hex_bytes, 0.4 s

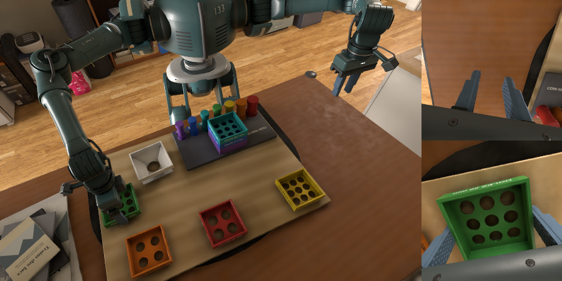R -302 647 300, 0 100 0, -42 0 91, 99. L 375 487 580, 1 100 0, -95 1 -30, 33. Base. Camera 683, -4 77 63, 100 5 0

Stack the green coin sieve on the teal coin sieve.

6B08384D88037FF6BA2F2800800800800800800B40800800800
